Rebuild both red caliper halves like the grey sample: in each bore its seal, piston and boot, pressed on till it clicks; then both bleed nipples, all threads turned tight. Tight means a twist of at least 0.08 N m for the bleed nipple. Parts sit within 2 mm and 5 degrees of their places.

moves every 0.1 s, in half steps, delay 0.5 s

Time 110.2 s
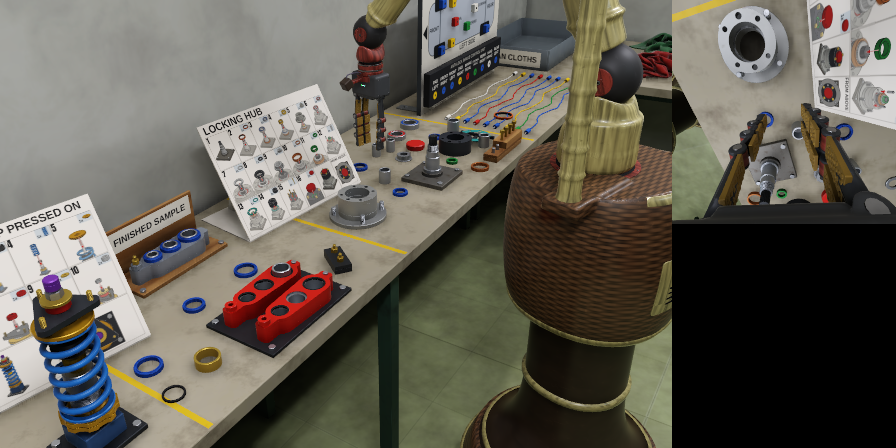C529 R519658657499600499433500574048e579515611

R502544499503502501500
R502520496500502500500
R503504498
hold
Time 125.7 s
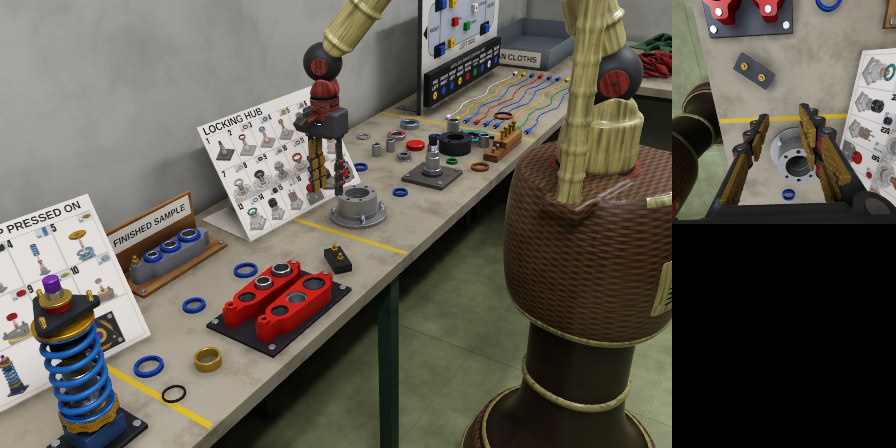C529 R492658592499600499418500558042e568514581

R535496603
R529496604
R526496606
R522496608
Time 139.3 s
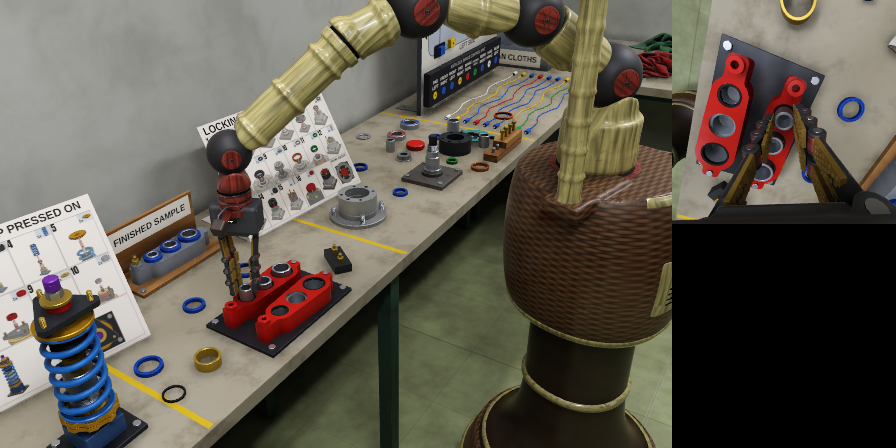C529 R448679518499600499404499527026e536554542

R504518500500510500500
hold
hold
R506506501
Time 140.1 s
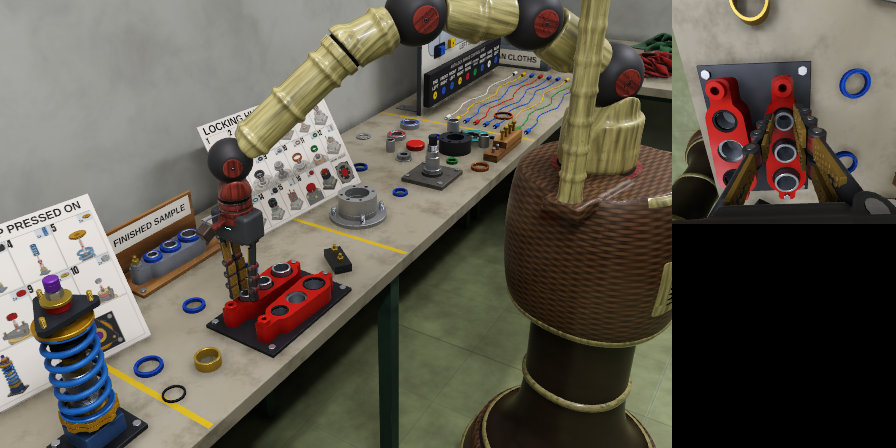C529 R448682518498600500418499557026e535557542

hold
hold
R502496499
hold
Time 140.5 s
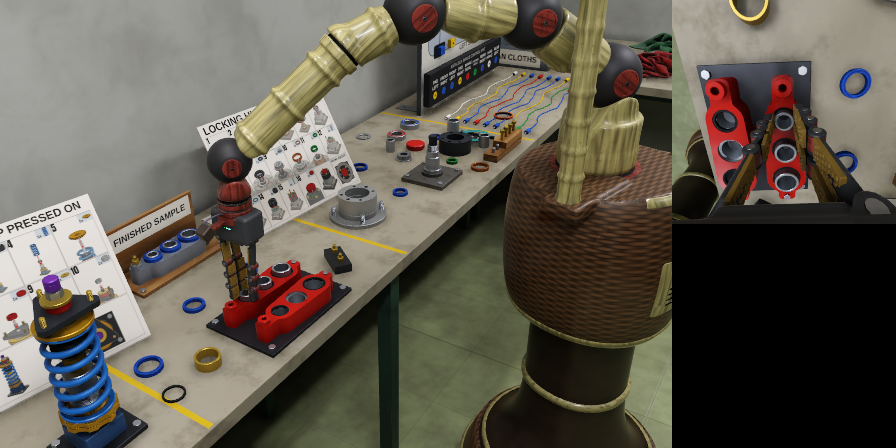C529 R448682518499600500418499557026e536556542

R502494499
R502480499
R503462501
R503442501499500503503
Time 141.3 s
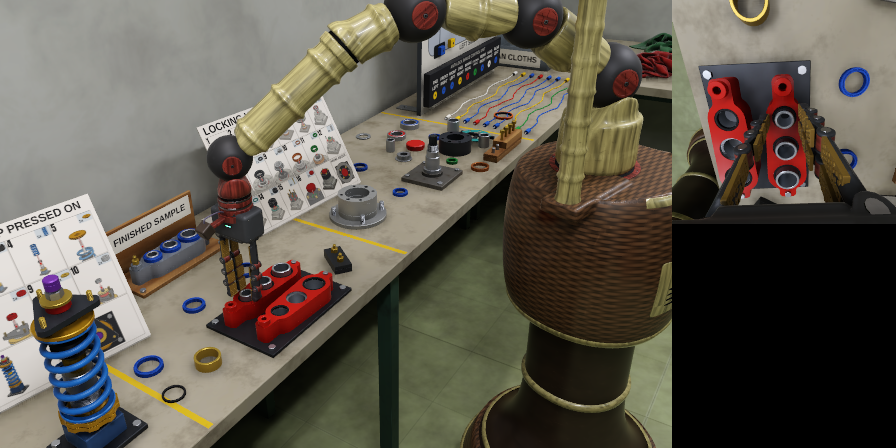C529 R448678518498600499418499558040e537553542

R546464587
R552486595
R553494597
R553498597
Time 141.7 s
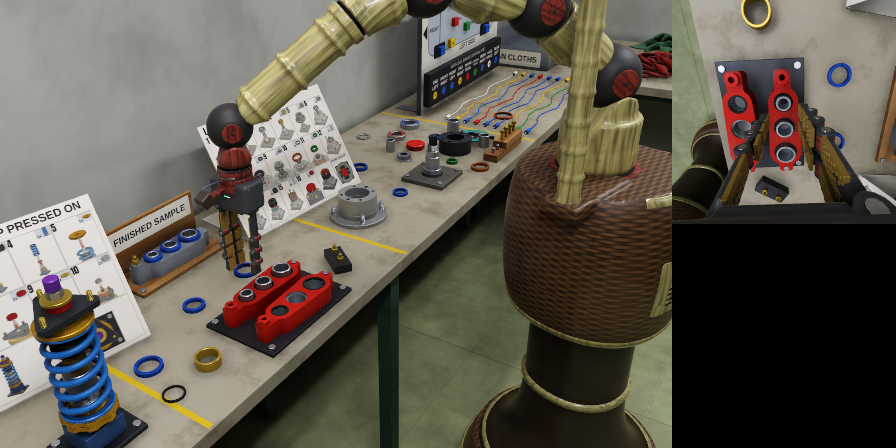C529 R450662523498600499418498558044e542541546

R552496595
R554496596
R553496597
R553496597
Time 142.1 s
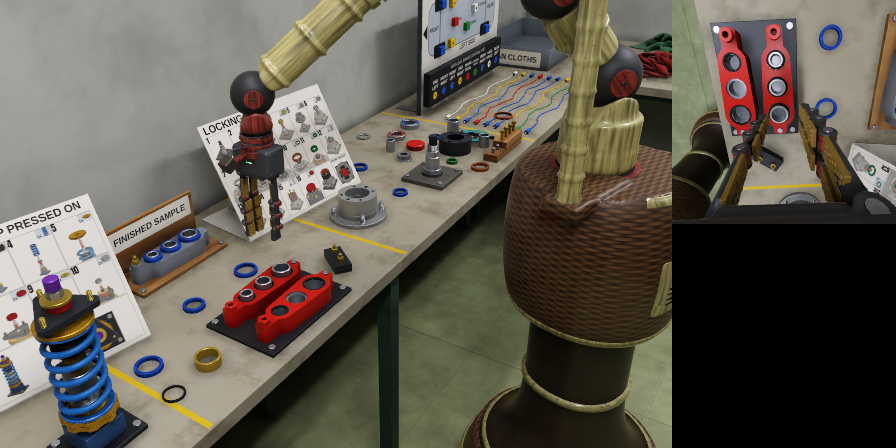C529 R460658543498600499418499558043e549529556

R552496595
R552496595
R552496595
R553496597
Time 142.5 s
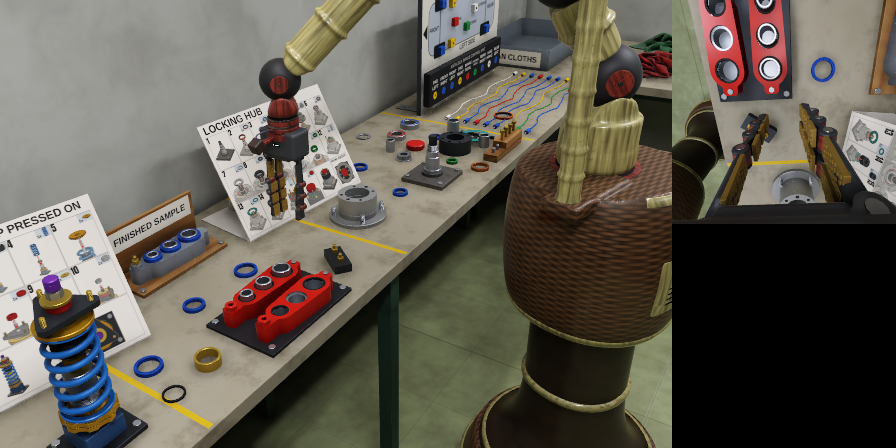C529 R471658564498600499418499558043e556522567

R553498597
R550496596
R548496597
R547496598
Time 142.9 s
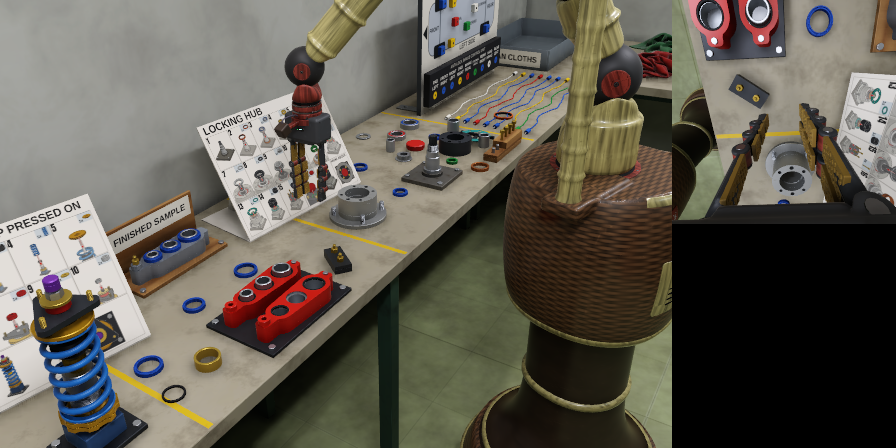C529 R482658585498600499418499558043e562518577

R547498598
R543496600
R541496601
R539496601
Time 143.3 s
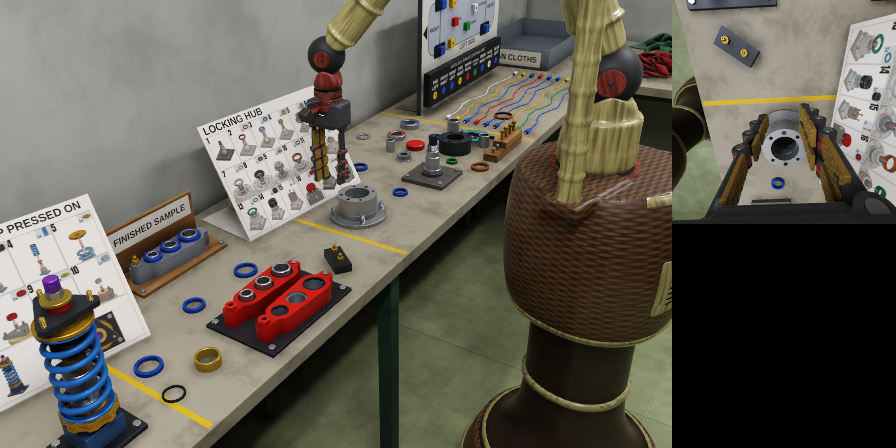C529 R493658607498600499418499558043e568515587

R539496601
R537496602
R535498603
R534496604
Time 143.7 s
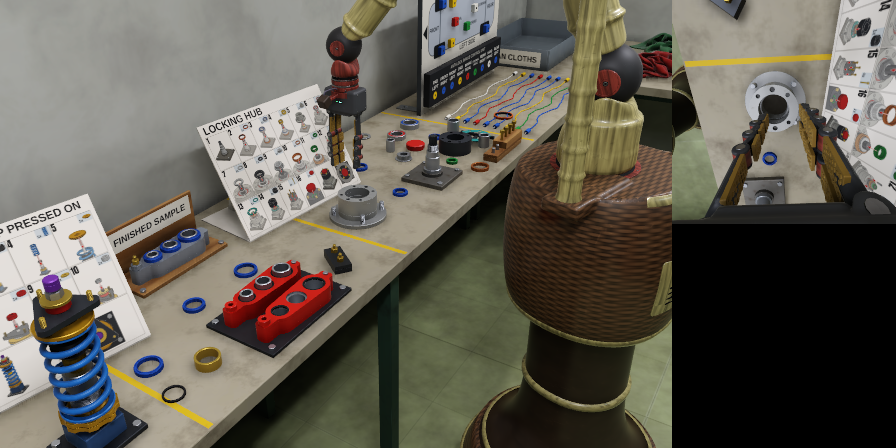C529 R502658629498600499418499558043e572515597

R533496602
R533496602
R534496604
R534496604
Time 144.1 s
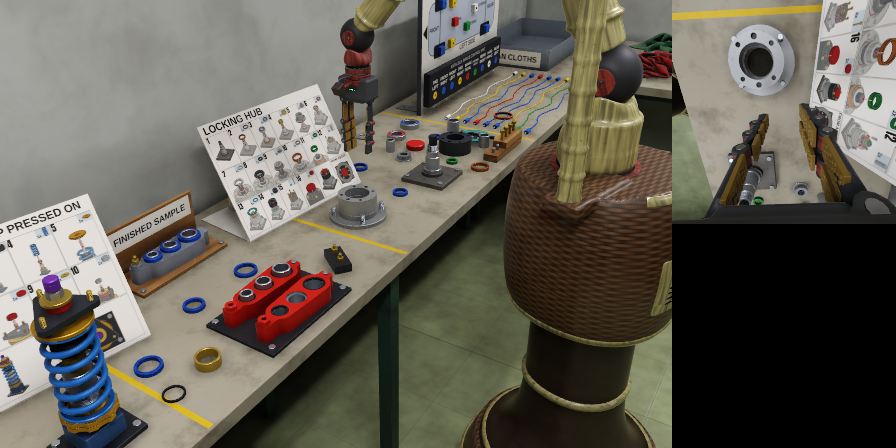C529 R510658651498600499418499558043e575517608

R534498604
R535498603
R535496603
R533496602
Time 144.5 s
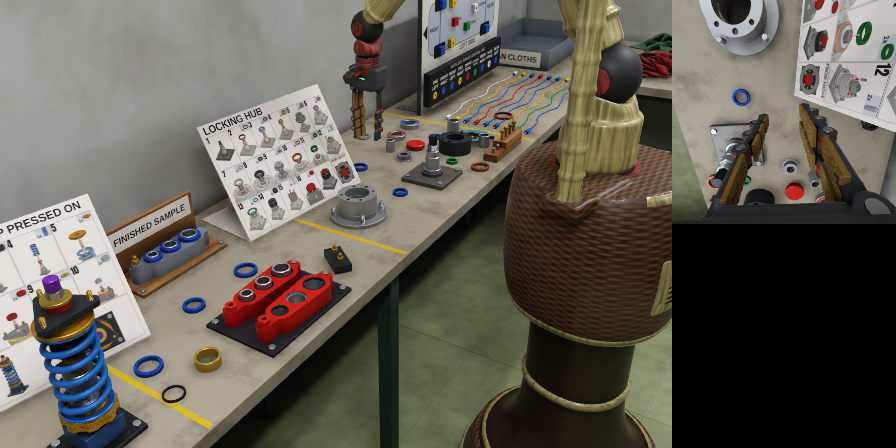C529 R517658674498600499418499558043e578521620

R533498602
R534502604
R533512599
R528540584
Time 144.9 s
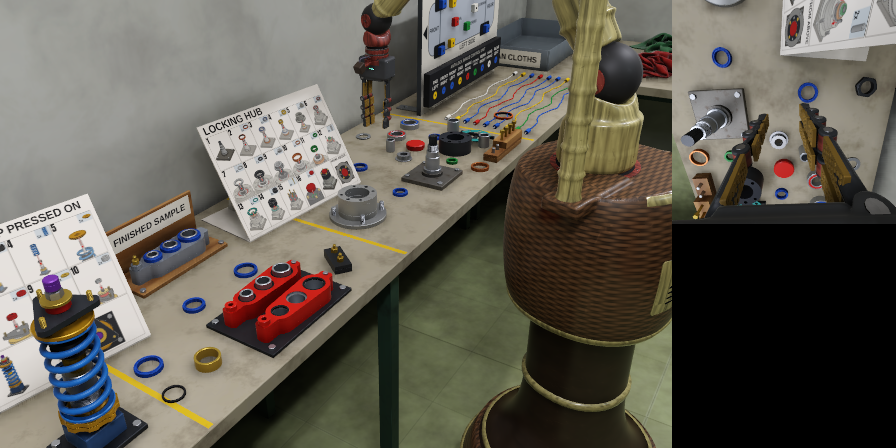C529 R524658697499600499418499558043e581527632

R522566562
R512576535
R505566511
R501542497
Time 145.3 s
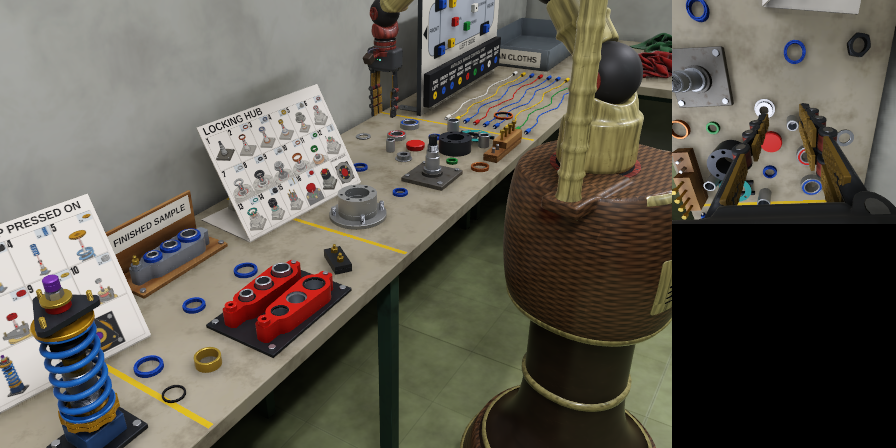C529 R531659720499600499418499558043e583537644

R501520494
R501504497500500500500
hold
hold
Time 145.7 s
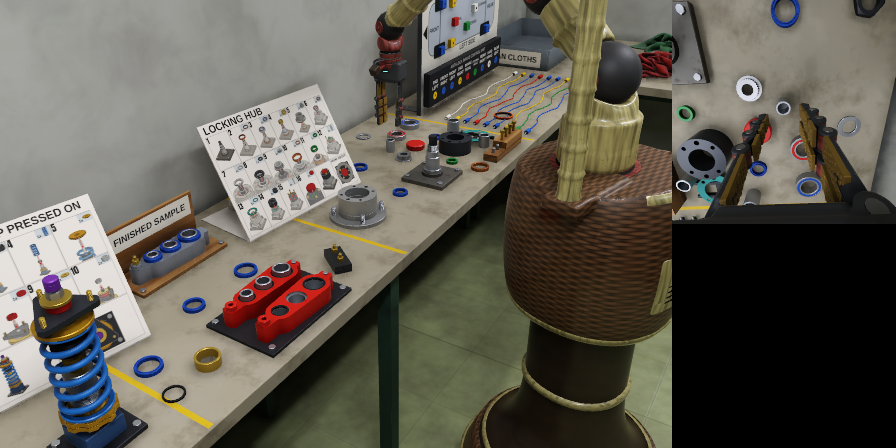C529 R534674729499600499418500558043e583550652

Re491504508
hold
hold
R502520496
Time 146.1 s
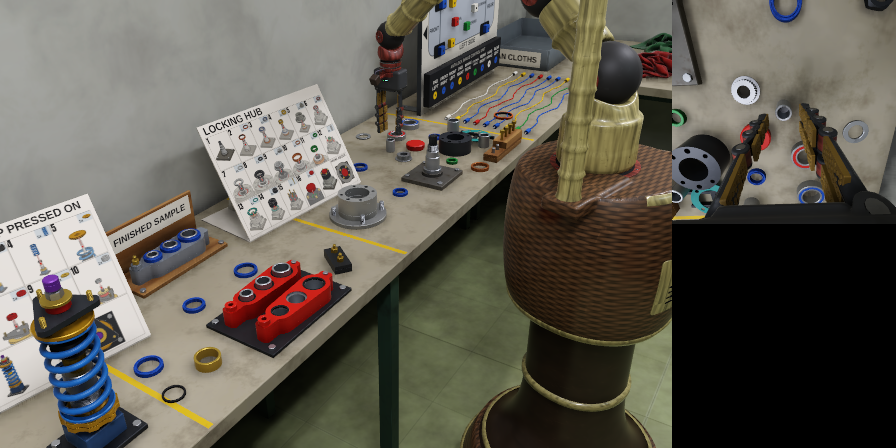C529 R534677729499600499418500558043e582552653

R505542497
R505540497
R502518499
R502502499
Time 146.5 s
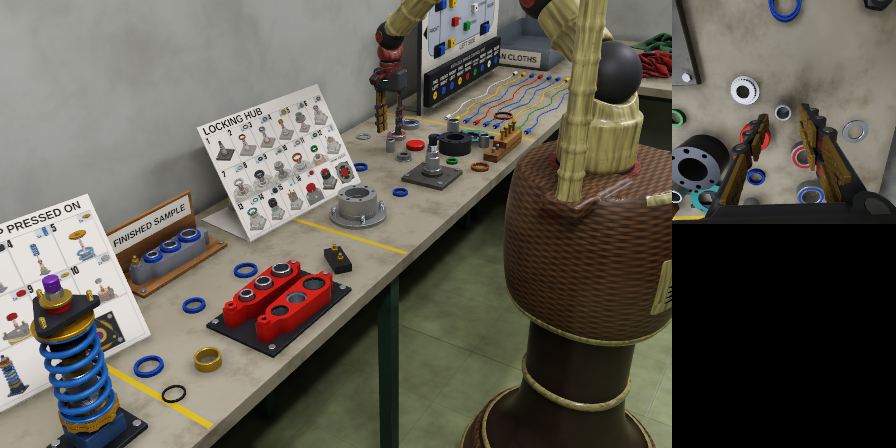C529 R534678729499600499418500558043e582551653

hold
hold
R499496498500500500476
hold
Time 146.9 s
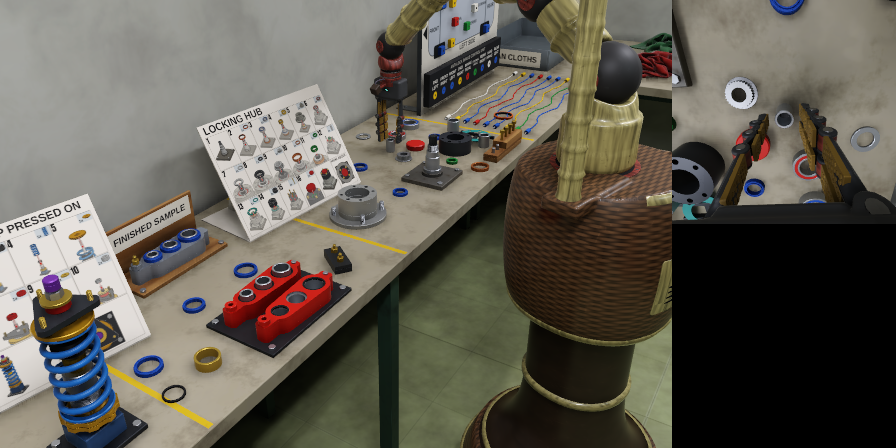C529 R534685729499600499418500558043e581556655

hold
R503496498
hold
hold
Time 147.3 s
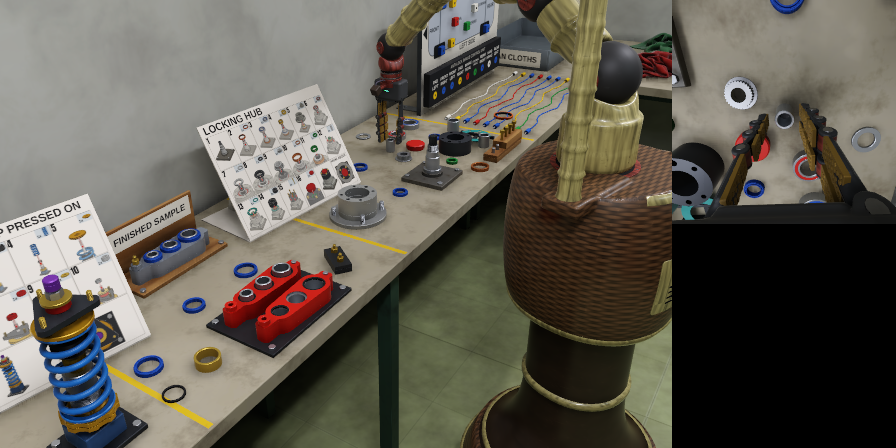C529 R534685729499600499418500558043e581556655

hold
hold
hold
hold
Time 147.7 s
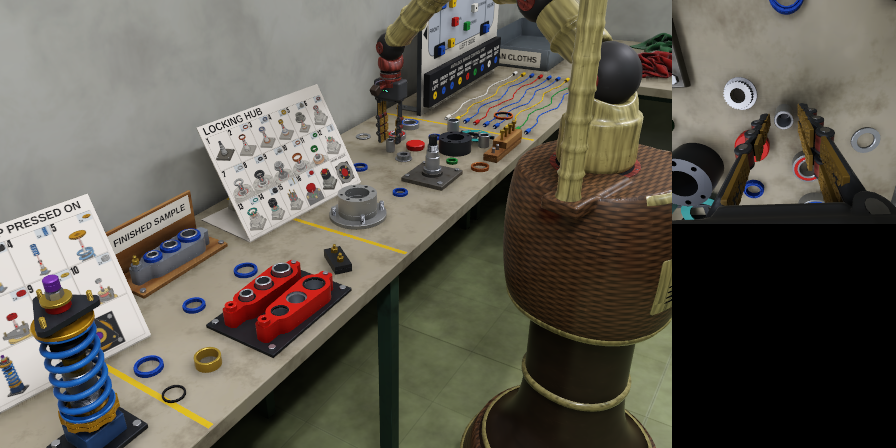C529 R534685729499600499418500558032e581556655

R502494499501500502490
R502486499
R501472497
R501450497
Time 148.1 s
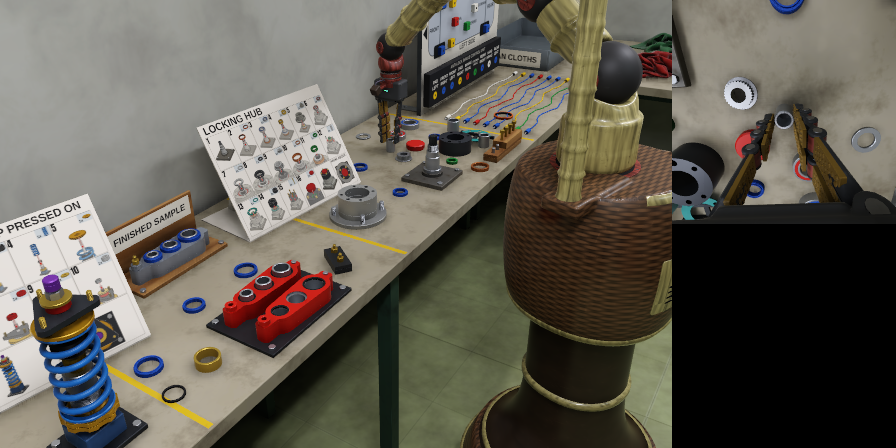C529 R535685729499600499418500558027e581556655

R501440497
R502458499
R502484499
hold
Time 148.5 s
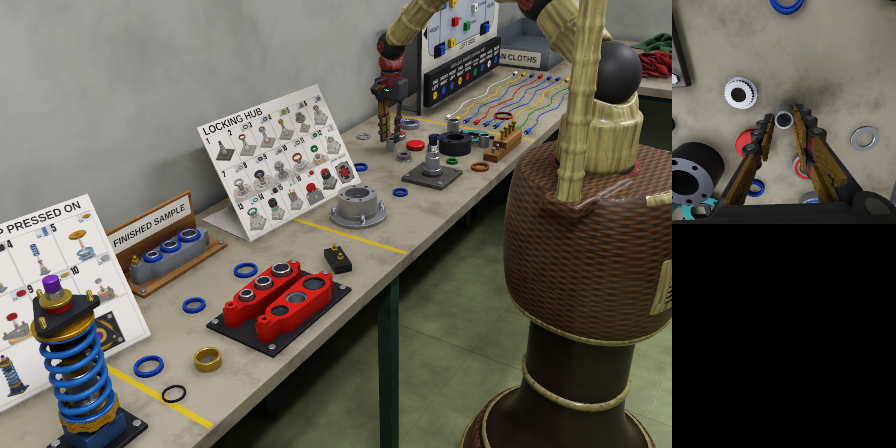C529 R534683729498600499418499558026e582554654

hold
hold
hold
R501494494
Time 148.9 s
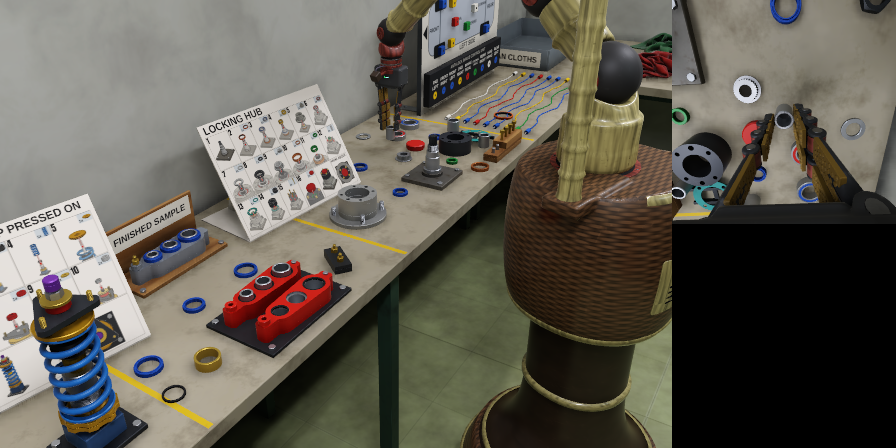C529 R535675729498600499418499558026e583549653

hold
R500496496
hold
hold
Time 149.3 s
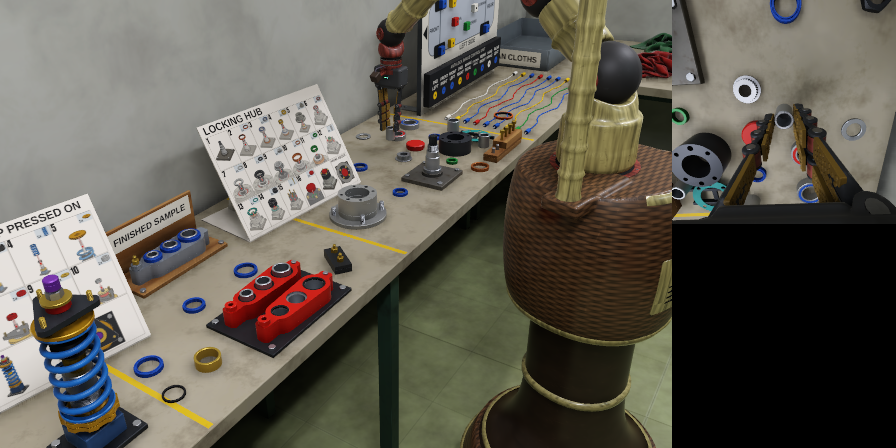C529 R534675729498600499418499558026e583549653

R502496499
R501480494
R503454486
R503436463
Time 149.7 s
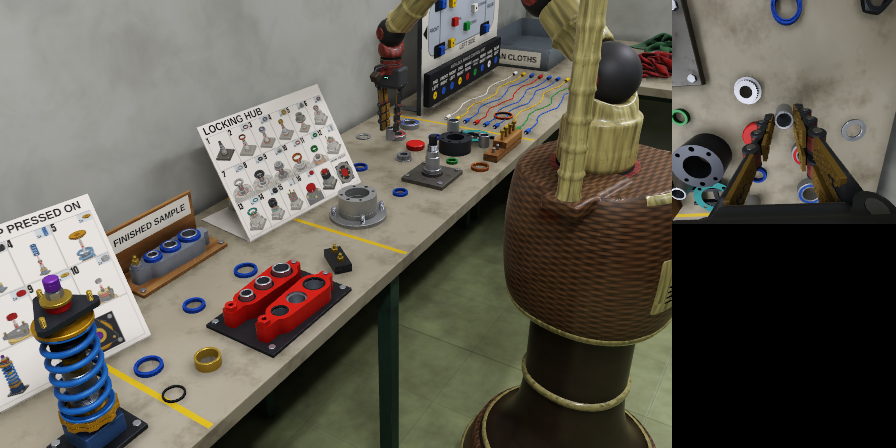C529 R534675728499600499418499558026e582549652

R505440431
R505458405
R505478394499500498500
R504492392
R504498392
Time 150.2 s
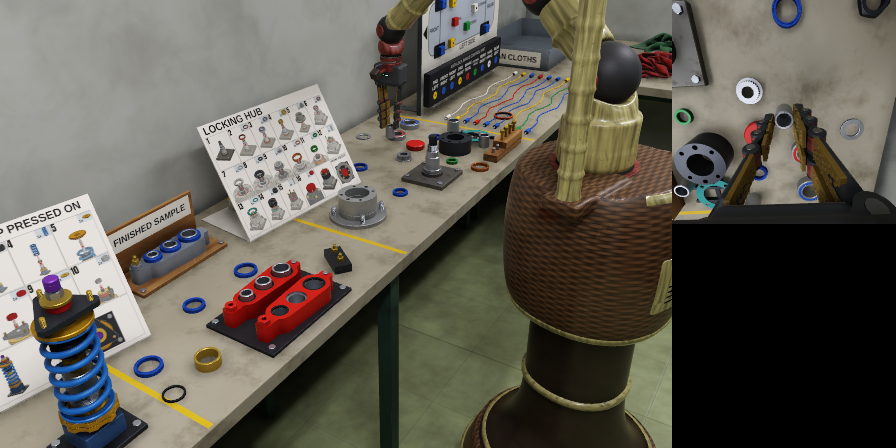C529 R534670727498600500418499558026e584542649

R507498393
R507496390
R507494390
R507496393
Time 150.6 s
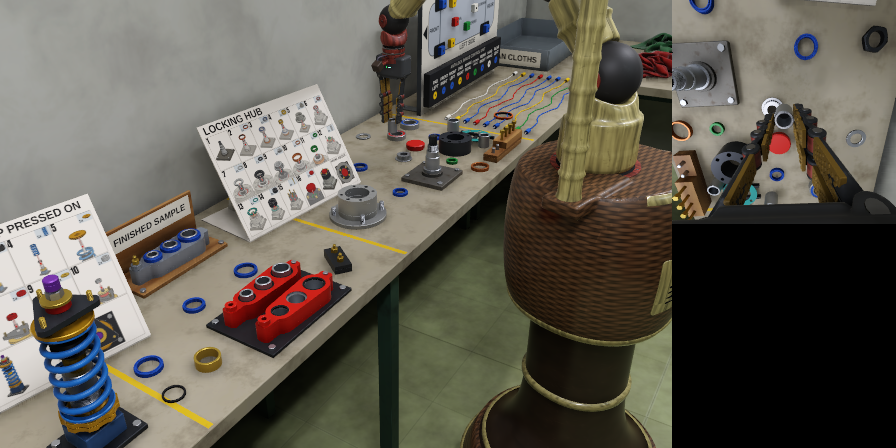C529 R535663706498600500418498558026e585528636

R505496394
R507498393
R508496392
R508496392
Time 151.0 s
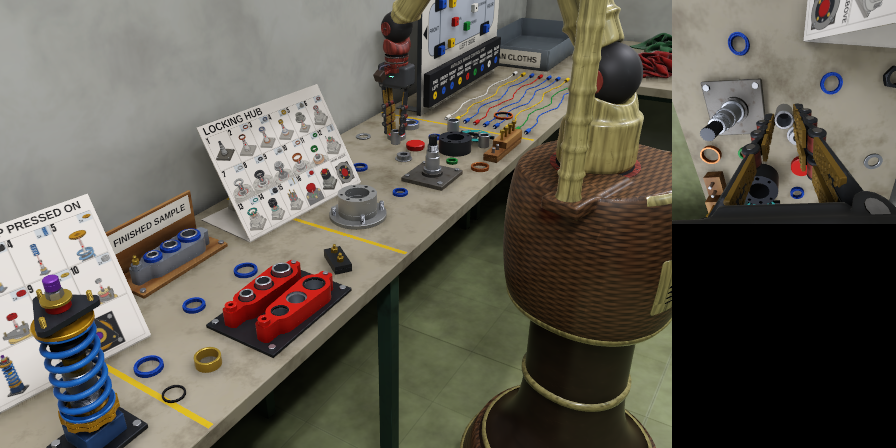C529 R536663682499600500418499558026e586518623

R507496393
R507496393
R502496393
R499496392
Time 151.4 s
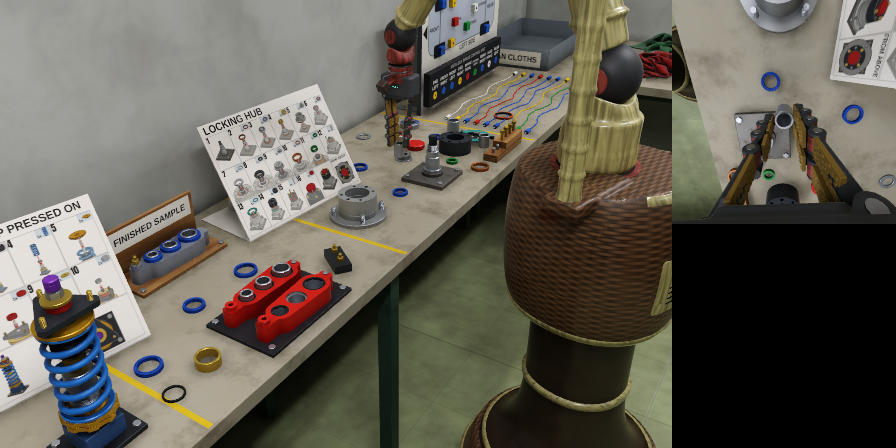C529 R536663658499600500418499558026e587512611

R493496394
R487496395
R480498395
R472498397
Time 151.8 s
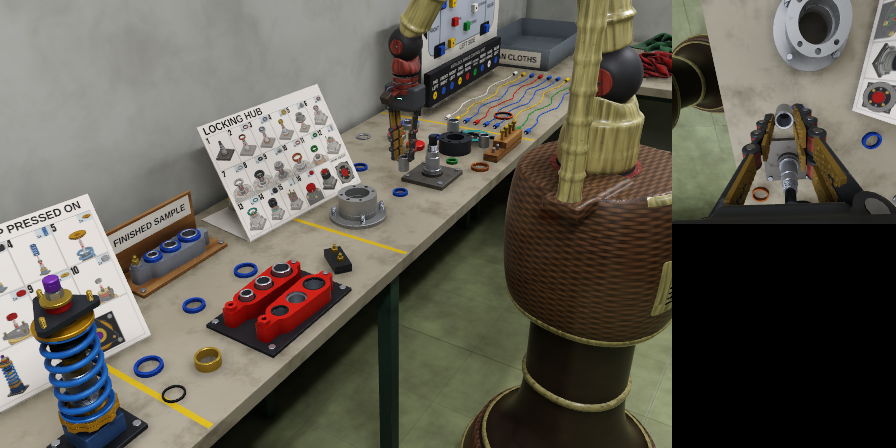C529 R537663635499600500418499558026e588507598

R462496401
R456496402
R450496404
R443496408
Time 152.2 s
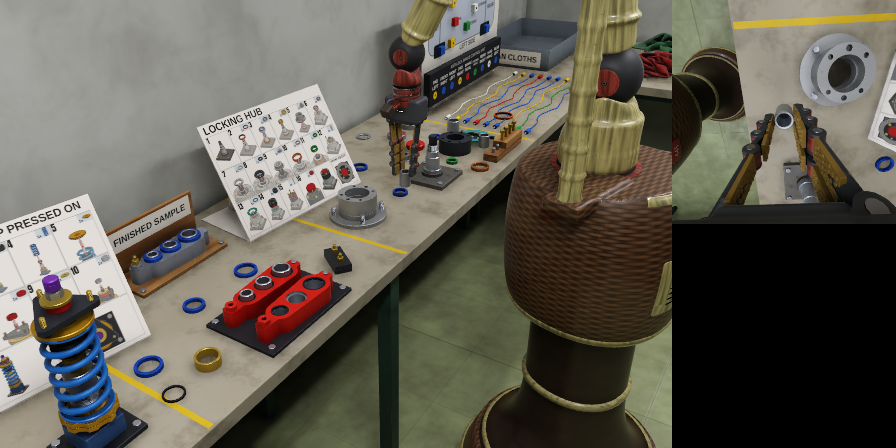C529 R535663611499600500418499558026e587505587

R438496411
R436496412
R435494411
R436494412
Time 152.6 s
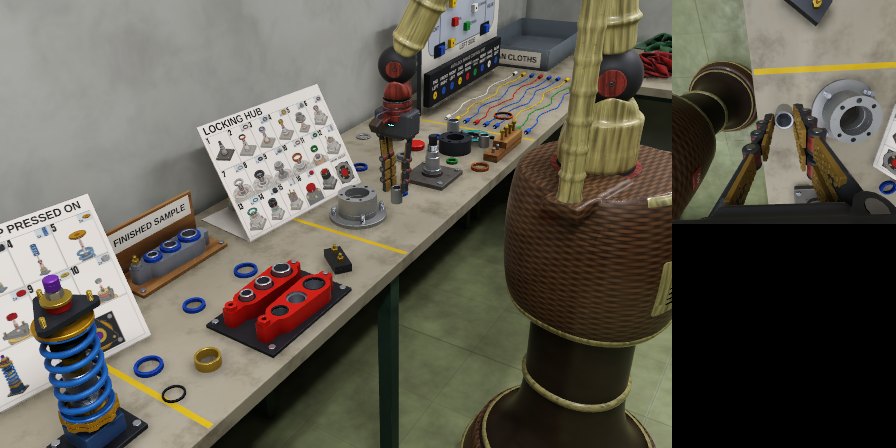C529 R526663589499600500418499558026e582506577

R436496412
R434496412
R434496412
R436496412
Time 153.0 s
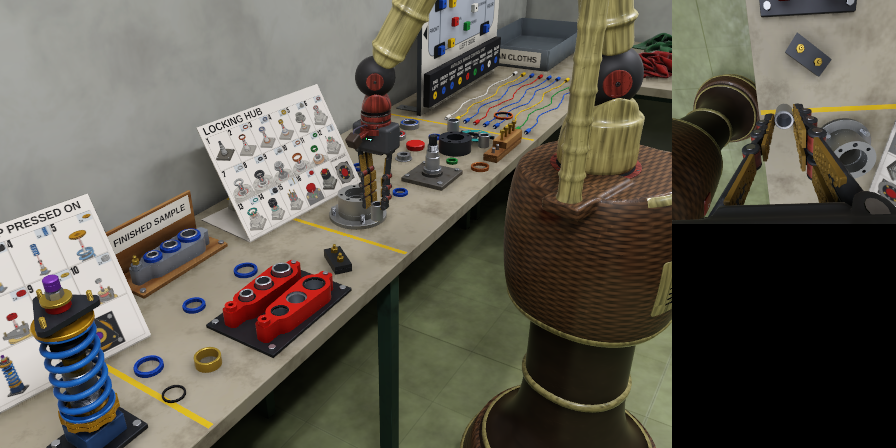C529 R513663570499600500418499558026e575509568

R436496412
R436496412
R436494412
R436494412
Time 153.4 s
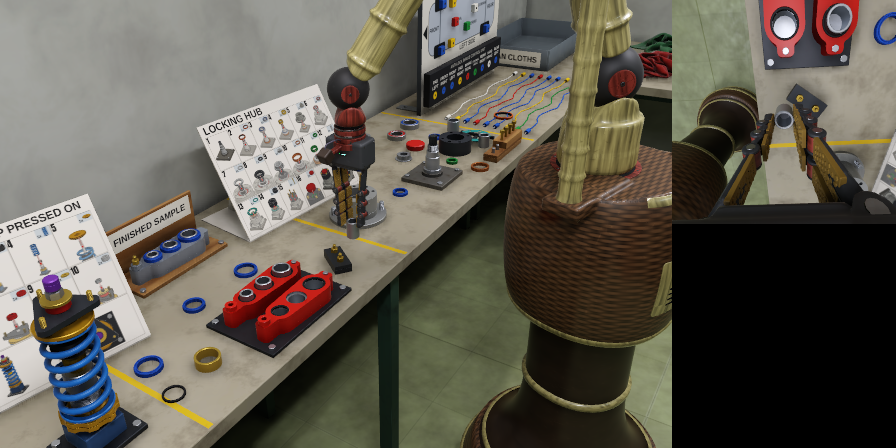C529 R499663551499600500418499558026e567515559

R436498412497500502500
R439502413
R448510424
R460524443
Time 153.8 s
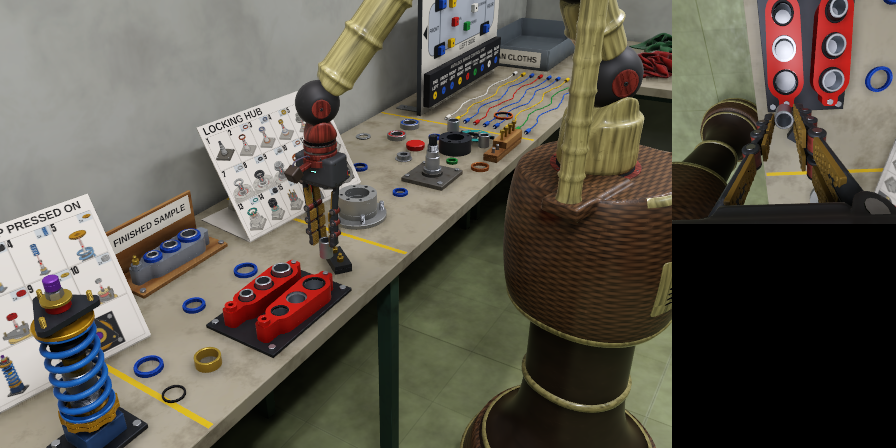C529 R484663531499600500418500558026e559522549

R476528465
R491520485
R498506497
hold
